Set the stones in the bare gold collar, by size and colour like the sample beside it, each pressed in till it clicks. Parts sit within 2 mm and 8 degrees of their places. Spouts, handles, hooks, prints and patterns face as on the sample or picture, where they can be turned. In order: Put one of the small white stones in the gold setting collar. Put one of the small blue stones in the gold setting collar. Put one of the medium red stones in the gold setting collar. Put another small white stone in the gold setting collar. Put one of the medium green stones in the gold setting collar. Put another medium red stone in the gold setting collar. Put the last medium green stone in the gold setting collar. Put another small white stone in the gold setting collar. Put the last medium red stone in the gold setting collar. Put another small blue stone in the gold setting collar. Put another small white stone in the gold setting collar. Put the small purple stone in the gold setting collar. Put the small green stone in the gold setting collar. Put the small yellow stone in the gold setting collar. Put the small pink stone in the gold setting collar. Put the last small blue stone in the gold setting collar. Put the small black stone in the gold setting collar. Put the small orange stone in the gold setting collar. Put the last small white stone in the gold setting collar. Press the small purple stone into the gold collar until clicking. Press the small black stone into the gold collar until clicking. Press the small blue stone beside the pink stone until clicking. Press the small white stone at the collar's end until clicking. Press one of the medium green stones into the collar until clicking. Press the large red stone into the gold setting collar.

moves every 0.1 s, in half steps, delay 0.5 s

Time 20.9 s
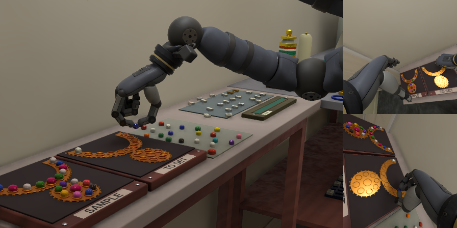C514 R484576516500600500402500479001t517534606i518557608m506544568r490541561l479540555e584551541 L483497473500600500594500467096t515512623i521394624m504394625r487393622l472396602e517485393

R480518477501496502500
R492512491m500501498l500501498
Rt500503498i500497498l501500500
Rt501503499m500500502r499500501l501499501
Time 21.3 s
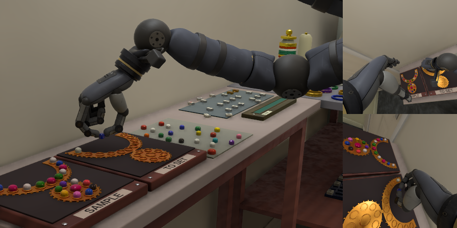C514 R469577499500600500404500473001t518534606i519556608m506544567r490542560l479540554e568547527 L483497473500600500594500467096t515512623i521394624m504394625r487393622l472396602e517485393

Rm500499503r499499502l500499502
R500502500i501496498l500499502
R501510502t500505498m500500501l500500501
R501518502m500500499r500501499l501500499
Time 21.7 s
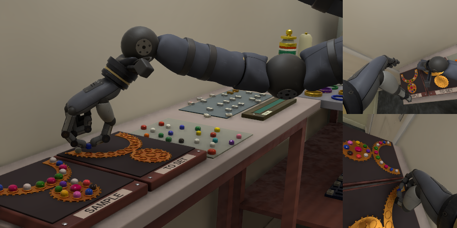C514 R465580495500600501404500471002t518534607i518556608m507545564r490542557l478542552e564546520 L483497473500600500594500467096t515512623i521394624m504394625r487393622l472396602e517485393

R501518502i501495498m500501498l500501498
R502514499r500501498
R502512499m500500498
R502514499t501506497i501494497
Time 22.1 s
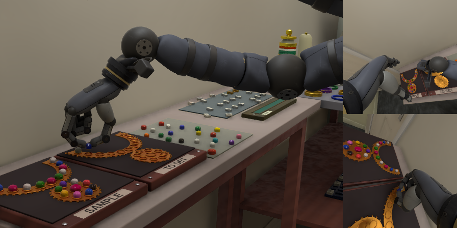C514 R465580495500600500404500471001t518534607i519556608m507544567r490541559l478540554e564546520 L483497473500600500594500467096t515512623i521394624m504394625r487393622l472396602e517485393

R502514499t501507497i501493496r500501499
R502514499t501508497i501492496m500501499l500500499
Rt501509496i501491495
Rt502510496r500500499
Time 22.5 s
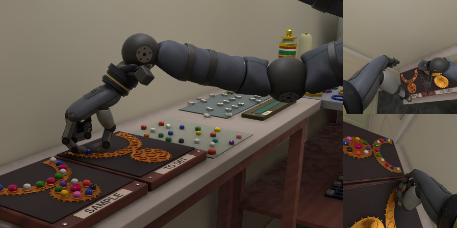C514 R465583495499600500404500471002t517534607i519556608m507545565r490542558l478541552e564548520 L483497473500600500594500467096t515512623i521394624m504394625r487393622l472396602e517485393

Rt501508497i501492496
R500510500t501503499i501497499
R500506500t500499500i500501500r500500501
R500504500t500497500i500502500
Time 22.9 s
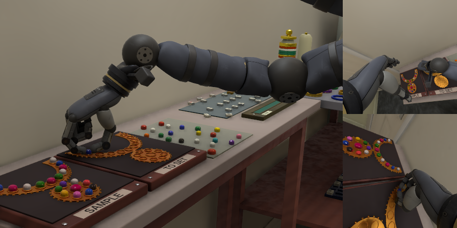C514 R465583495499600500404499471002t517534606i518557608m507545563r490543556l478541551e564548520 L483497473500600500594500467096t515512623i521394624m504394625r487393622l472396602e517485393

R502502499t500495502i499504500
R502498499t500495502i499505500
R500494500t500495500i499508500m500499505r500500502l501498502
R500486500t500495500i499505500m500500506r500497504l501498505
R501478504t500499499m500500506r500498504l501499504
R511472525500504500500t500501500m500500506r500499503l500500503
R522474547500510500500m500499505r500498503l500500502
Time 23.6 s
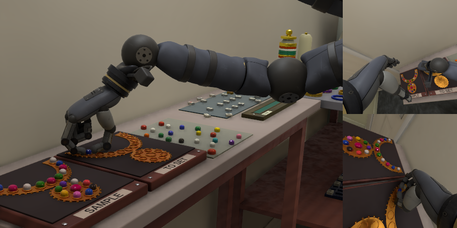C514 R465583495500600500404500471005t517532606i518558608m507545563r490543557l478541551e564548520 L483497473500600500594500467096t515512623i521394624m504394625r487393622l472396602e517485393

R535482570500514500500r500498503
R542490585499518498500r500499503l501500502e546504558
R543494592499520498500m500500501
R543498592500518500500l501500502
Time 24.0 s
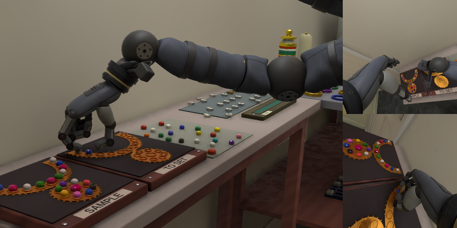C514 R465581495500600500404500471014t517527607i517565608m507545569r490541560l478539555e564547520 L483497473500600500594500467096t515512623i521394624m504394625r487393622l472396602e517485393

R544500589500518500500r500501502l500500502
R545500591500518500500
R543500592500518500500
R543502592500518500500
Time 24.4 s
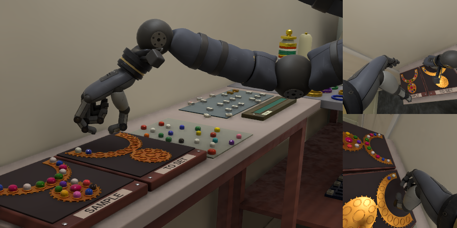C514 R472576509500600500402500481011t517528607i517565608m507544573r490539564l478539557e571547530 L483497473500600500594500467096t515512623i521394624m504394625r487393622l472396602e517485393

R544504589500520500500
R544506589500520500500
R542508591500518500500
R542514588499518498500
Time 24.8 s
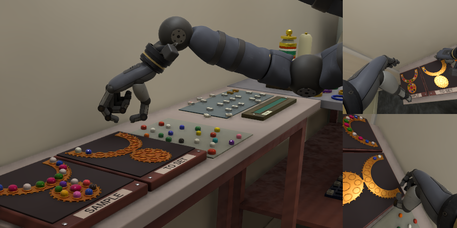C514 R482576530500600500400500496011t517528607i517565608m507544574r490540566l478539559e582549541 L483497473500600500594500467096t515512623i521394624m504394625r487393622l472396602e517485393

R537524579502518499500
R531534563502518499500
R519532540500516500500
R508528515500510500500e510504502
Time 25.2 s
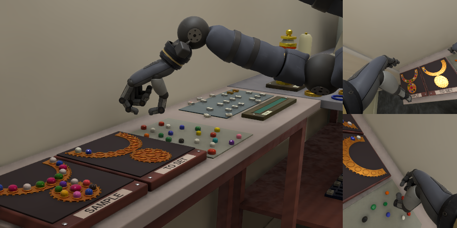C514 R491577550499600500401499510011t517528607i517565608m507544574r490541566l478539559e593549548 L483497473500600500594500467096t515512623i521394624m504394625r487393622l472396602e517485393

R501516502500506500500
hold
R500500500
hold
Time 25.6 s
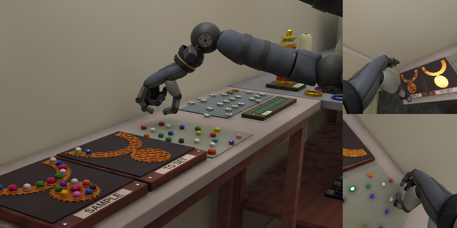C514 R499581566500600500403500522011t517528607i517565608m507544574r490541566l478539559e601549552 L483497473500600500594500467096t515512623i521394624m504394625r487393622l472396602e517485393

R500500500t500504500i500496500
R500508500t501505500i501495500
R500518500i501495500
R500514500t500503500i500495500
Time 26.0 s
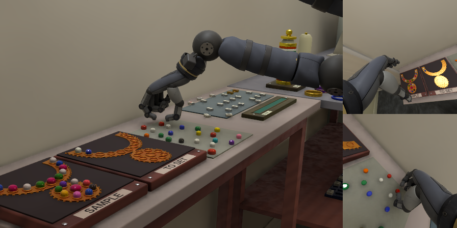C514 R501586569500600500404500529011t517528607i517565608m507544574r490541566l478539559e602550552 L483497473500600500594500467096t515512623i521394624m504394625r487393622l472396602e517485393

Ri501495500
Rt500501500i501495500
Rt500499499i500499499r500500499
Rt500502497i500497497m500500498r500500497l501500498
Rm500500497
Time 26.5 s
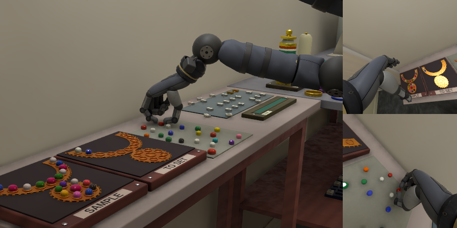C514 R501588570500600500404500529005t518532607i518561608m507544574r490541566l478539559e602551552 L483497473500600500594500467096t515512623i521394624m504394625r487393622l472396602e517485393

Rt501505498i501496498r500500497l501500497
Rt500502500i500497500m500500497r500500497
R500498497m500500497r500500497l500500498
R499482496500504500500m500500497r500501498l500501498
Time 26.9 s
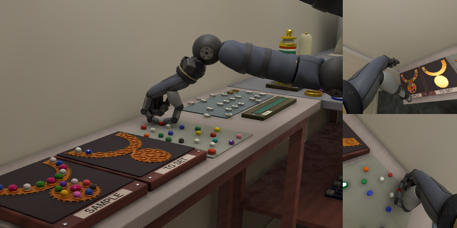C514 R501588570500600500404500529003t517532607i519557608m507544574r490541566l478539559e602551552 L483497473500600500594500467096t515512623i521394624m504394625r487393622l472396602e517485393

R495464488500508500500
R483452459500510500500
R472452429502512499500
R465464411502514499500
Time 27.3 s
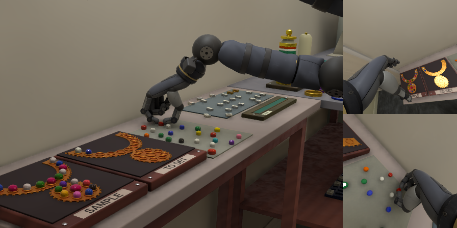C514 R501588569500600500404500529003t518533606i518558608m507544570r490540562l479539556e602551552 L483497473500600500594500467096t515512623i521394624m504394625r487393622l472396602e517485393

R462480405500516500500
R461488404500516500500t501503498i501497498r500500499
R463494403500514500500i501496498m500500499l500500499
R463496403500514500500i501497498m500500498r500501498
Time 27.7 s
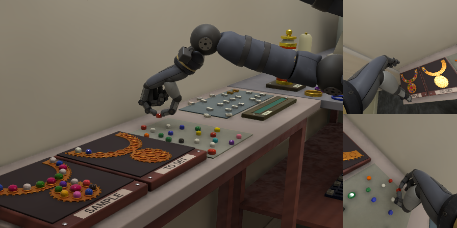C514 R498580563500600500406500535003t517533607i518557609m507544568r490541561l479540555e600550552 L483497473500600500594500467096t515512623i521394624m504394625r487393622l472396602e517485393

R463498403500514500500t500502499e444500451
R461498404500514500500m499500500e444496448
R461498404500514500500m500500501r500500501l500500501
R463502403500514500500
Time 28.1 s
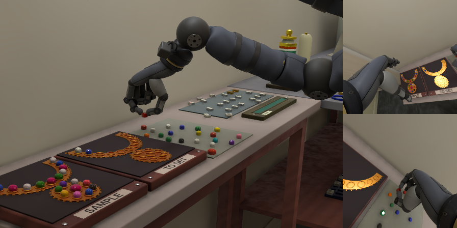C514 R490576542500600500411500546002t518533607i518557608m507544568r490541560l479540555e590551545 L483497473500600500594500467096t515512623i521394624m504394625r487393622l472396602e517485393

R462504405500514500500
R466508413500514500500
R471510424500514500500
R481516448500512500500
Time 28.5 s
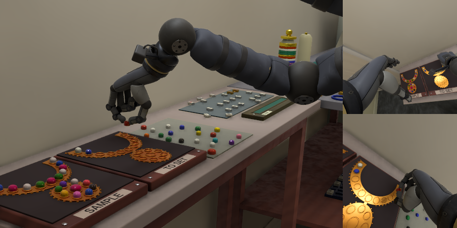C514 R481576521500600500417500556003t518533607i519557608m506544566r490542559l478540554e577552534 L483497473500600500594500467096t515512623i521394624m504394625r487393622l472396602e517485393

R489516472500508500500
R496510490500504500500
hold
hold
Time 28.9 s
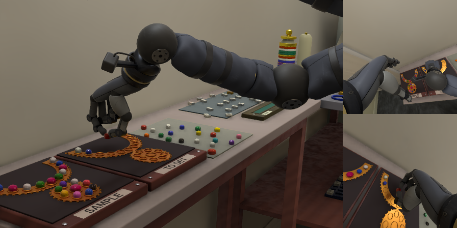C514 R473577501500600500423500564003t518533607i519557608m507544567r490542560l478541555e565551518 L483497473500600500594500467096t515512623i521394624m504394625r487393622l472396602e517485393

hold
R500510503
R500518503
R501518502
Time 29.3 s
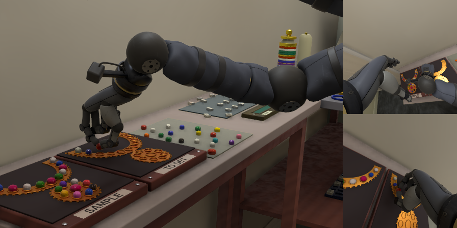C514 R471579495500600500427500568003t518533607i519557608m507544567r490542560l478541555e562550510 L483497473500600500594500467096t515512623i521394624m504394625r487393622l472396602e517485393

R501514502
R501512502
R500514500
R500514500
hold
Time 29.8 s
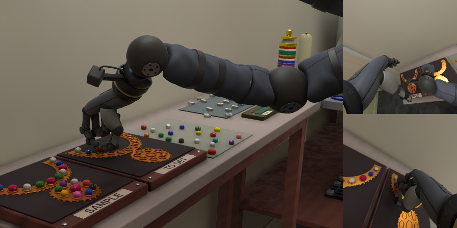C514 R471581495500600500427500568003t518533607i519557608m507544567r490542560l478541555e562551510 L483497473500600500594500467096t515512623i521394624m504394625r487393622l472396602e517485393

Ri500496499r500500499l501500499
Rt500503499m500500499
Rl500500499
R500508500t500501500i500499500
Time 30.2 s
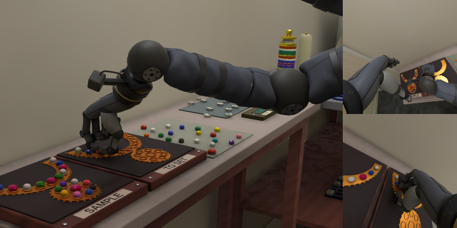C514 R471583496500600500427500568003t518533606i519558608m507544567r490542560l478541555e563552510 L484497473500600500594500467096t515512623i521394624m504394625r487393622l472396602e517485393

R500504500t500499500i500501500m500500501r500500501l500500501
R500502500t500497500i500502500m500500501l500500501
Rt500496501i500504500
R500498500t500496500i500504500
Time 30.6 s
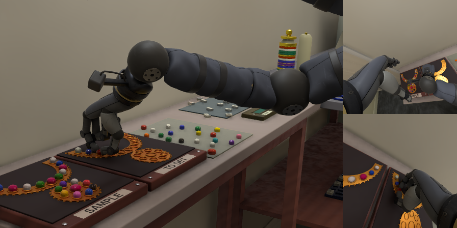C514 R471583495499600500427499568003t518533606i518558607m507544567r490542559l479540554e563552510 L484497473500600500594500467096t515512623i521394624m504394625r487393622l472396602e516485393

R500494500t500499500i500504500m500500502r500500502l500500501e500494506
R500484500m500500504l500499502e498490507
R504476505m500499505l501498503e498490510
R514472525500498500500i499501500r500500502l501499503
R525474550500496500500m499500503
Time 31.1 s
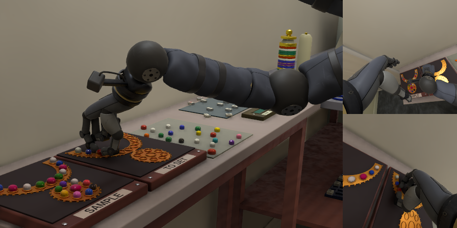C514 R471583495500600500427500568006t518531606i518560607m507544567r490542560l478540555e562552510 L483497473500600500594500467096t515512623i521394624m504394625r487393622l472396602e517485393

R536482575500494500500r499500502l500500502
R545490591500494500500
R547496597500494500500m500500501r500499501
R547498597500494500500r500499501e560504572
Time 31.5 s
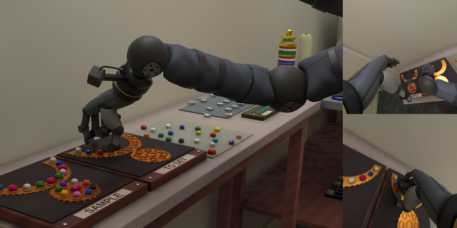C514 R472580496500600500427500568009t518530606i518564607m507544571r490542562l478539557e562551511 L483497473500600500594500467096t515512623i521394624m504394625r487393622l472396602e517485393

R549500595499492498500
R547500597499492498500r500499501
R547502597500494500500
R547504597500494500500
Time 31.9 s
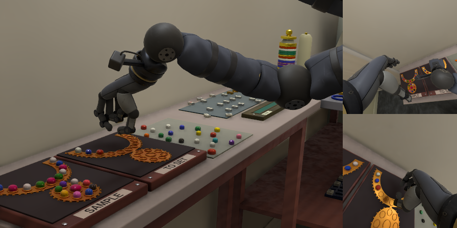C514 R479576511500600500424500565009t518530606i518564608m506544574r490542564l479539559e570552524 L483497473500600500594500467096t515512623i521394624m504394625r487393622l472396602e517485393

R549508595500492500500
R546514592500492500500
R540524582500494500500
R534534569500494500500e549494526
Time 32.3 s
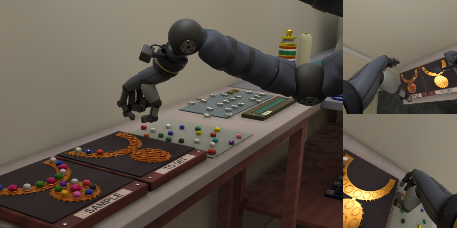C514 R490576532500600500421500561009t518530606i518564608m506543574r490540565l478539559e583553539 L483497473500600500594500467096t515512623i521394624m504394625r487393622l472396602e517485393

R520536541500494500500
R509530516500496500500
R503518503
hold
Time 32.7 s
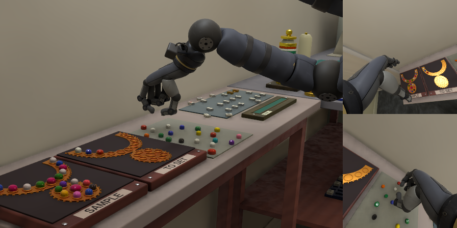C514 R500578554500600500417500556009t518530606i518564608m506543574r490540566l479539559e598552549 L483497473500600500594500467096t515512623i521394624m504394625r487393622l472396602e517485393

hold
hold
R499510498t500505500i501495500
R499518498
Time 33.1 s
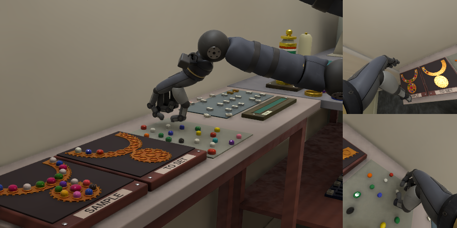C514 R505585564500600500415500553009t518530606i518564608m506543574r490540566l479539559e605552552 L483497473500600500594500467096t515512623i521394624m504394625r487393622l472396602e517485393

R500514500
R500504500i500495500
Ri500495500
Rt499501500i500495500
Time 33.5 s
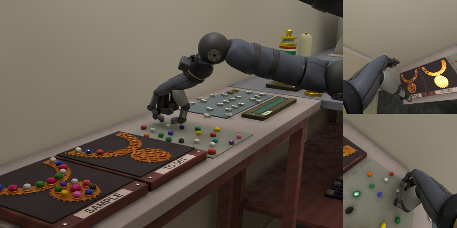C514 R505586564500600500415500553009t518530606i518564608m506543574r490540566l479539559e605553552 L483497473500600500594500467096t515512623i521394624m504394625r487393622l472396602e517485393

Rt500499499i500499499
Rt500502498i500498498m500500498r500500499l500500499
Rt501504497i501497497m500500497r500500497l501500497
Rt500503499i500498499m500500497
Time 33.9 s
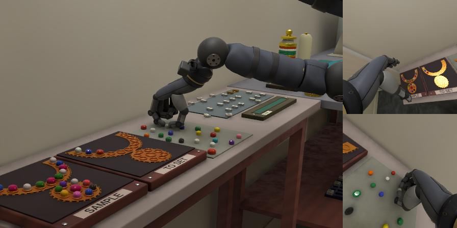C514 R505589564500600500415500553001t518535606i518558608m506543574r490540566l479539559e605554551 L483497473500600500594500467096t515512623i521394624m504394625r487393622l472396602e517485393

R500496500t500502500i500498500m500500497r500500497
R499480496m500500497r500500497l500501498
R495460486t500502499m500500497r500501498
R480450456t500503499i500497499
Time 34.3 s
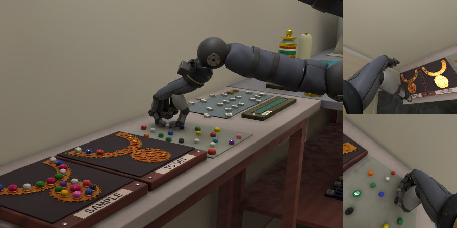C514 R505588564500600500415500553001t518534606i519557607m506543573r490540565l478539559e605554551 L483497473500600500594500467096t515512623i521394624m504394625r487393622l472396602e517485393

R468452424
R460466405
R456480401
R456490398
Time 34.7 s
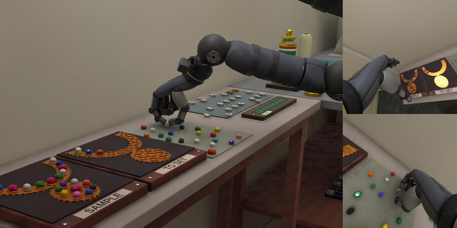C514 R505586563500600500415500553001t518534606i518557608m506544569r490540561l479539556e605553552 L483497473500600500594500467096t515512623i521394624m504394625r487393622l472396602e517485393

R457494399
R457496399e441500453
R457498399
R457500399
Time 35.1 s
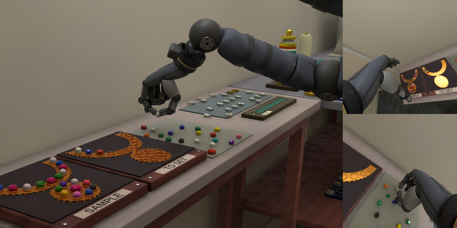C514 R499577549500600500415500553001t517534607i518557608m506543568r490541561l479540555e596552548 L483497473500600500594500467096t515512623i521394624m504394625r487393622l472396602e517485393

R457504399
R462508408
R467510420
R477514446
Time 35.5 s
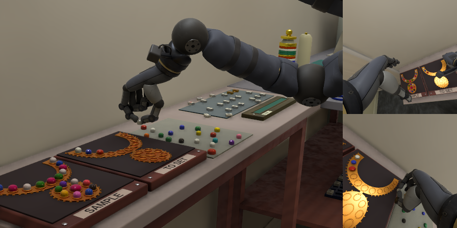C514 R489576526500600500415500553001t517534607i518557608m506543568r490541561l479540555e583554538 L483497473500600500594500467096t515512623i521394624m504394625r487393622l472396602e517485393

R488518471
R496512490
R500504497
hold
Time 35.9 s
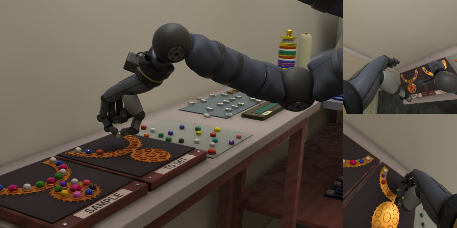C514 R480577505500600500415500553001t517534607i518557608m506543568r490541561l479540555e571554524 L483497473500600500594500467096t515512623i521394624m504394625r487393622l472396602e517485393

hold
R500510500t501504498i501496498
R501518502m500501499r500501498l500501499
R501518502t501505498i501495497m500501498l500501498
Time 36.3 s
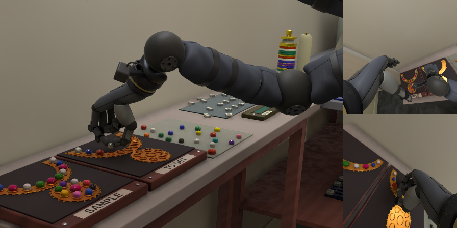C514 R476580497500600500415500553001t517534607i518557608m506543568r490541561l479540555e567554518 L483497473500600500594500467096t515512623i521394624m504394625r487393622l472396602e517485393

R500512500m500500497r500501498
R500512500m500500497r500501498l500501498
R500516500t501506497i501494497r500501498l500501498
Rt501507497m500501498
Rt501508497i501493497r499501498
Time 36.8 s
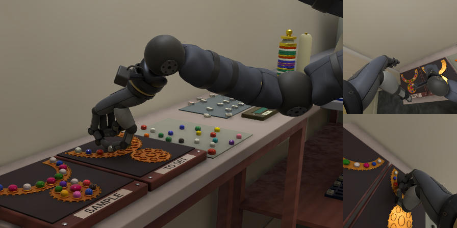C514 R476582497500600500415500553001t518534607i519556608m506544568r490541561l479540555e568555518 L483497473500600500594500467096t515512623i521394624m504394625r487393622l472396602e517485393

Rt501509496i501492496
R502514499t502510496i502491496l500500499
Rt501508497i501493497e501498504
R502510499t500503499i500497499l501500500
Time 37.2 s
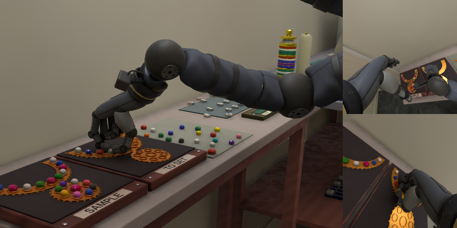C514 R476583497499600500415499553001t518534606i519556608m506544564r490542558l478542552e568556518 L484497473500600500594500467096t515512623i521394624m504394625r487393622l472396602e517485393

R502506499t500499500i500501500l500500501
R500504500t500497500i500502500
R500502500t500495502i499504500
R500498500t500494502i499505500
R502494499t500495500i499507500m500499505r500500503l501498503
